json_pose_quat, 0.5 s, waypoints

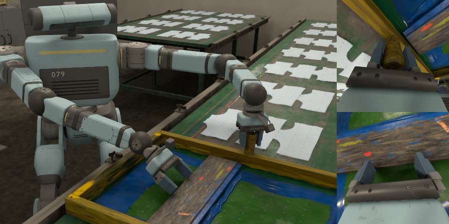R 762 311 37, 56 62 -55, 74 -67 0, 94. L 666 589 100, 0 0 -100, -7 -100 0, 44. Camera 1741 43 684, -90 21 -38, 22 97 1
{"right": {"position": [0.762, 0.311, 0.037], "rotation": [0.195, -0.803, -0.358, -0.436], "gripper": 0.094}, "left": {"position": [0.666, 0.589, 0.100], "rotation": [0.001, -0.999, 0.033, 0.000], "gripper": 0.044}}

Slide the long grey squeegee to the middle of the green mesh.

{"right": {"position": [0.751, 0.298, 0.094], "rotation": [0.195, -0.803, -0.358, -0.435]}, "left": {"position": [0.667, 0.587, 0.102], "rotation": [0.001, -0.999, 0.034, 0.001], "gripper": 0.076}}
